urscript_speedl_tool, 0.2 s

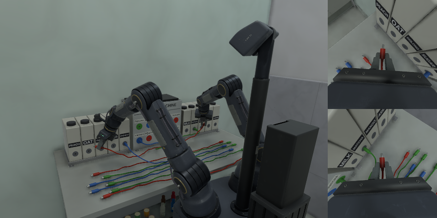R 288 488 1367, 16 87 47, 95 0 -31, 14. L -323 503 1016, -49 86 14, 27 0 96, 14. Base. Camera 632, 1 27 96, 100 -3 0

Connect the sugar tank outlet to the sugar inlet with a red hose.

speedl(in_tool([-0.033, -0.045, -0.056, 0.33, 0.01, -0.59]), a=5) # right
rq_move(253) # right
speedl(in_tool([-0.036, 0.031, -0.049, -0.31, 0.00, 0.53]), a=5) # left
rq_move(255) # left
set_base([0.000, 0.000, 0.00])
